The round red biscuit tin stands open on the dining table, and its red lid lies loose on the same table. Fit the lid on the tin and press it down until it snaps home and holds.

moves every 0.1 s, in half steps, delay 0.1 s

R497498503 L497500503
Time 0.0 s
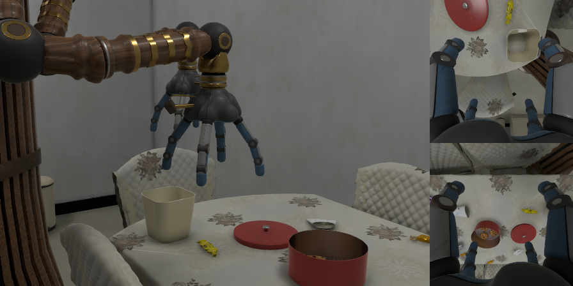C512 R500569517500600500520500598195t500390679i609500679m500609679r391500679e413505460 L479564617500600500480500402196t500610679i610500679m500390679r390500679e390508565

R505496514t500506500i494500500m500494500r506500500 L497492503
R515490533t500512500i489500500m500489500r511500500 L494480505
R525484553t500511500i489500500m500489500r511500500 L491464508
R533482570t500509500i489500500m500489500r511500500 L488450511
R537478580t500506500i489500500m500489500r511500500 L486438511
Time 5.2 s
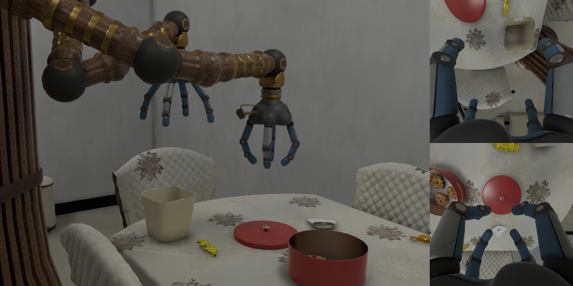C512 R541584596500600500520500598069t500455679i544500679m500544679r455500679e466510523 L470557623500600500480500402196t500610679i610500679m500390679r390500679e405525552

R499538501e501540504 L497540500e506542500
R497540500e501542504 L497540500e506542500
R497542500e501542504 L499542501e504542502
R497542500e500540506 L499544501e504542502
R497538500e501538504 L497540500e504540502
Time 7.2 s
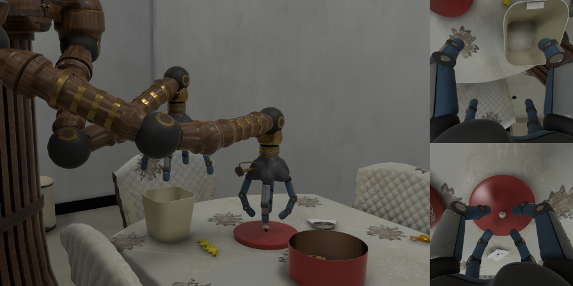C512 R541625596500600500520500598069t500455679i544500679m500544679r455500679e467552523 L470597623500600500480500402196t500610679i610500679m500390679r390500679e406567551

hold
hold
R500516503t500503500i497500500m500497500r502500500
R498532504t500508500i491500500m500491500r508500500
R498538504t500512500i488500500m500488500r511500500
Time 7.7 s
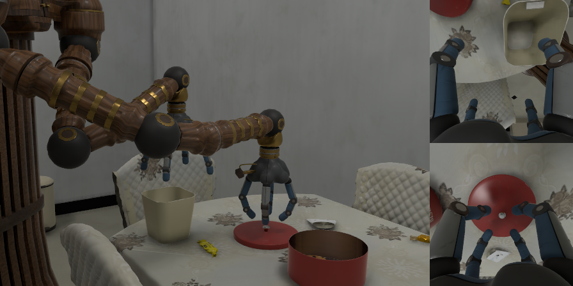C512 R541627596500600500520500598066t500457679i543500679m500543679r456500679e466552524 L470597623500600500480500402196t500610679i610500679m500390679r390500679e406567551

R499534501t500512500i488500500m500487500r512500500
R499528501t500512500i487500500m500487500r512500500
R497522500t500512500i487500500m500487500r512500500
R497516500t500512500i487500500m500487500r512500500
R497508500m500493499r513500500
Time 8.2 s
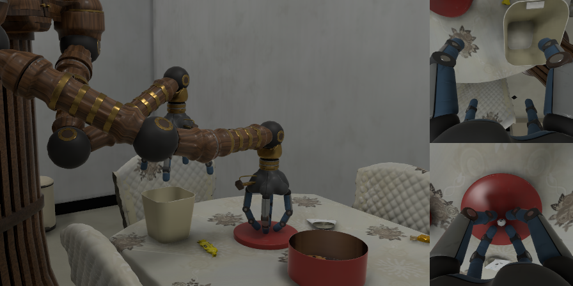C512 R541635597500600500520500598030t500476679i525500680m500525680r473500679e465555526 L470597623500600500480500402196t500610679i610500679m500390679r390500679e406567551

R497508497t500503500i493500499m500493499r506500500
Rt500500499i498500499m500494499r506500499 L500500500
Rt500512494i482498490m500483491r515500491
Rt500522487i468498479m500471480r529500480
R499504499t500531479i458499467m500461468r538500469
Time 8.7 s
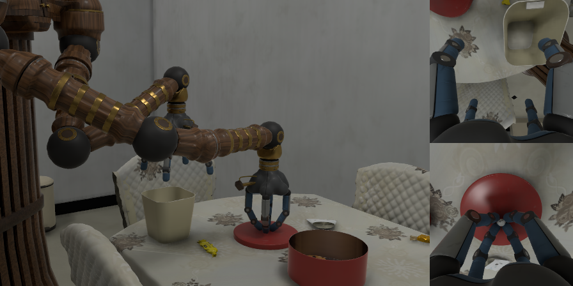C512 R541635597500600500520500598016t500481679i519501679m500517679r483500678e465555527 L470597623500600500480500402196t500610679i610500679m500390679r390500679e406567552

R499492499t500531478i456498465m500459466r539500467
R499476499t500531478i456498465m500459466r539500468
R500456494
R503444489
R509430480
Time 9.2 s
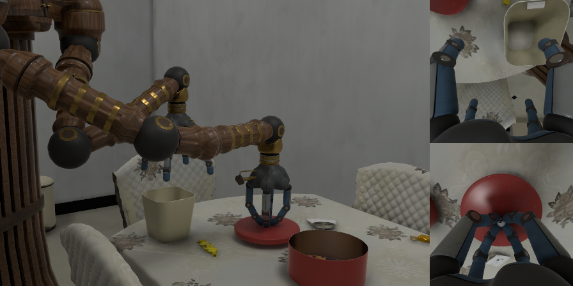C512 R542630596500600500520500598014t500482678i518501678m500516678r484500677e465554525 L470597623500600500480500402196t500610679i610500679m500390679r390500679e406567552

R514422471e516466476
R520422457e518462469
R527428444e515464469
R533444433e512468469
R539460422i457497465e509472469
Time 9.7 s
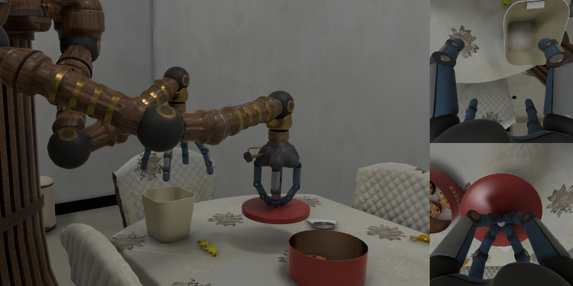C512 R548610584500600500520500598014t500482678i518501678m500516678r484500677e469547517 L470597623500600500480500402196t500610679i610500679m500390679r390500679e406567552

R541480418e505478470
R544490415
R542498414
R542498414
R542498414i456496465m501459466
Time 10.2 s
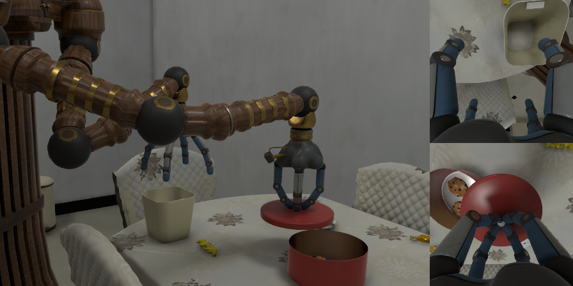C512 R559607561499600500520500598014t500482678i518501678m500516678r484500677e470541508 L470597623500600500480500402196t500610679i610500679m500390679r390500679e406567552

R544500415
R539504422
R533508430
R527510444
R520514460
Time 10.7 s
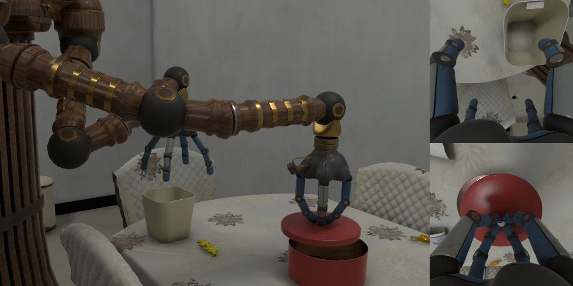C512 R571608539499600501520499598014t500482678i518501678m500516678r484500677e472536505 L470597623500600500480500402196t500610679i610500679m500390679r390500679e406567551

R511514476
R505510487
hold
hold
R496496501499500499500i456495464m501459465r538500469
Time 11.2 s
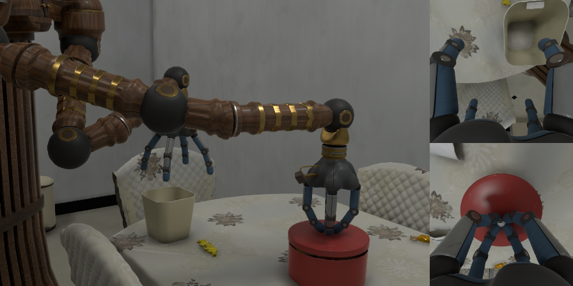C512 R573612534500600500520500598014t500482678i518501678m500516678r484500677e472534507 L470597623500600500480500402196t500610679i610500679m500390679r390500679e406567552

R496498501
hold
R497500503
R498502504499500501500
R498502504
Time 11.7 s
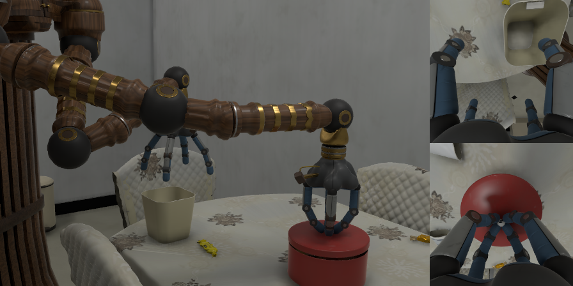C512 R573612534500600500520500598014t500482678i518501678m500515677r484500677e472535507 L470597623500600500480500402196t500610679i610500679m500390679r390500679e406567552

R498500504499500501500
R497502500
R496506501
R494510500
R496512501
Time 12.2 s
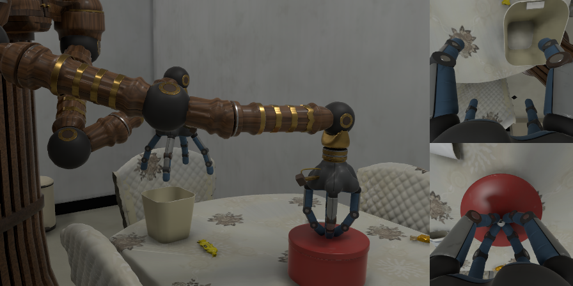C512 R574614534499600499520501598014t500482678i518501678m500515677r484500677e473534511 L470597623500600500480500402196t500610679i610500679m500390679r390500679e406567552

R496514501i456495464r538500470
R496514501
R496508501
hold
hold
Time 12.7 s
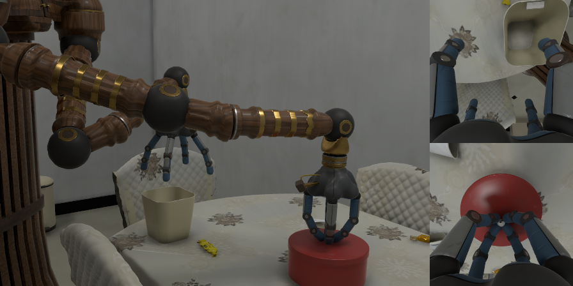C512 R574618534499600499520501598014t500482678i518500678m500515677r484500677e473535512 L470597623500600500480500402196t500610679i610500679m500390679r390500679e406567552

R496504501
R496512501
R496520501
R497526500
R497532500i456499465m500459466r540500467
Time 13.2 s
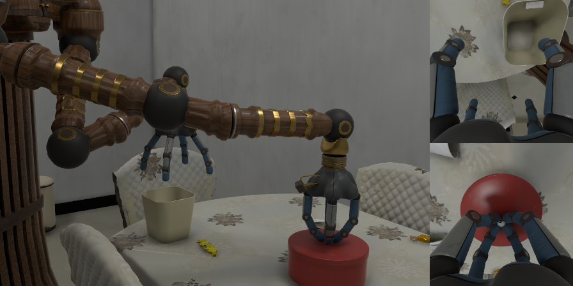C512 R574618534499600499520502598014t500482678i518501678m500516677r484500677e473534514 L470597623500600500480500402196t500610679i610500679m500390679r390500679e406567552

R497534500
R497536500
hold
hold
R496526501t500517490i476500485m500477485r522500485
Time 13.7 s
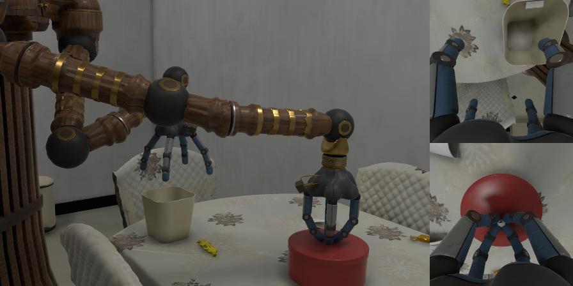C512 R574618534498600499520502598014t500482678i518501678m500516677r484500677e474533517 L470597623500600500480500402196t500610679i610500679m500390679r390500679e406567552

R494516500t500501500i499500500m500499500r501500500
R496508501t500499500i501500500m500501500r499500500
R496504501t500498500i501500500m500501500r499500500
R496502501t500498500i501500500m500502500r498500500
R496498501t500497500i502500500m500503500r498500500
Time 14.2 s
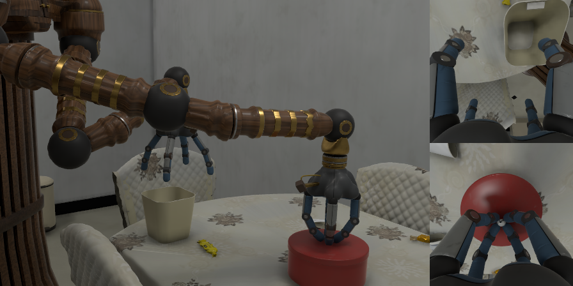C512 R574618534498600499520502598018t500480678i520501678m501517678r482500678e473534514 L470597623500600500480500402196t500610679i610500679m500390679r390500679e406567552

R496492501t500490500i510500500m500512500r490500500
R494484500t500483500i517499500m499517501r484500501
R494472500t500481500i520499500m500520501r480500501e506482495
R494460500t500482500i519499500m500520501r479500501
R493442501t500484501i518500501m500519501r480500501
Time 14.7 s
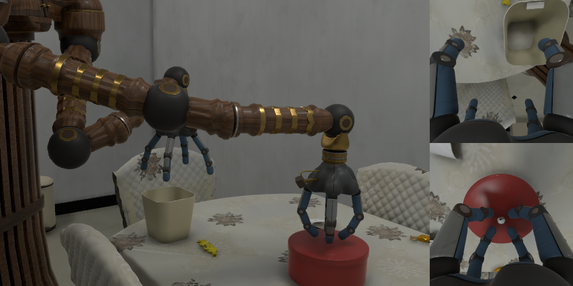C512 R574614534499600499520502598055t500461678i537500678m500535678r465500678e473534510 L470597623500600500480500402196t500610679i610500679m500390679r390500679e406567551

R487432504t500483501i518500501m500519501r480500501
R479424506t500487500i515500500m500516500r484500500
R471422508i510500500
R466428507
R464438509t500499500
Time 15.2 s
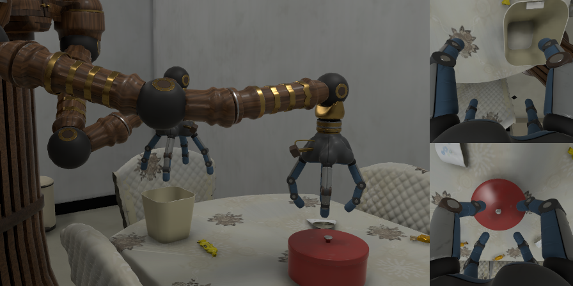C512 R569595535500600499520501598098t500441679i559500679m500559679r441500679e472531500 L470597623500600500480500402196t500610679i610500679m500390679r390500679e406567552

R471452508
R479466506
R489482505
R496494504499500501500
hold
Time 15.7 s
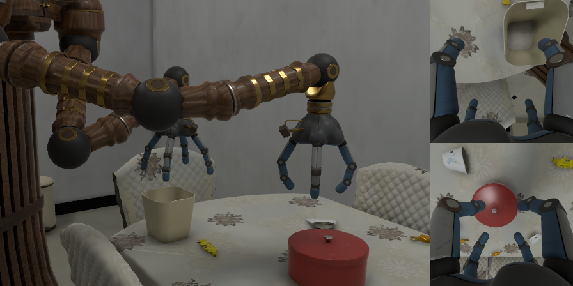C512 R564585536499600499520501598100t500441679i559500679m500560679r440500679e470531494 L470597623500600500480500402196t500610679i610500679m500390679r390500679e406567552

hold
hold
hold
hold
R497498503
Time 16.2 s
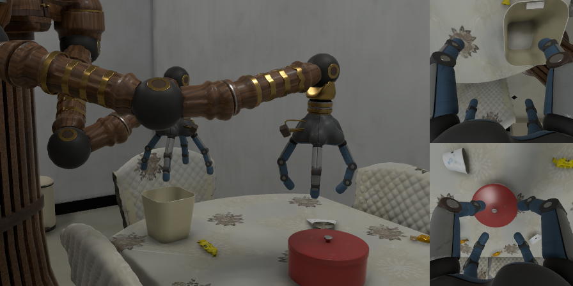C512 R564585536499600498520502598100t500441679i559500679m500560679r440500679e471530494 L470597623500600500480500402196t500610679i610500679m500390679r390500679e406567552

hold
hold
hold
hold
hold
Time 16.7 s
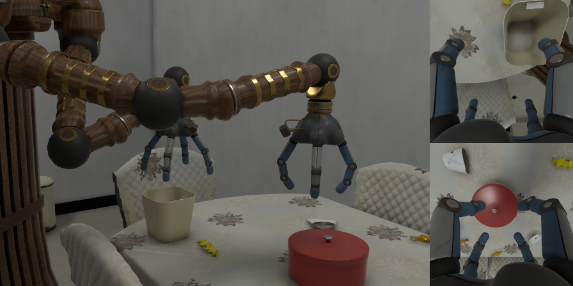C512 R564585537499600498520502598100t500441679i559500679m500560679r440500679e471530494 L470597623500600500480500402196t500610679i610500679m500390679r390500679e406567551

done
